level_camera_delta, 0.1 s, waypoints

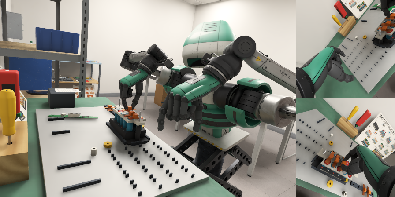R -44 197 662, 0 100 0, -84 0 -54, 3, tips 16 34 124, 16 60 125, 7 45 63, -10 42 56, -22 42 51. L 97 165 433, 0 100 -1, 98 0 21, 53, tips 16 -1 125, 15 -93 125, 6 -43 74, -10 -41 66, -22 -39 59. Base. Camera 313, 3 24 97, 99 -13 0

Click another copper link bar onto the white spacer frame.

R500499499500500500497t501512497i502489496m500500500r500500500l501500500 L500500500500500500501t500499500i500500500m500500500r500500500l500500500 B500500500
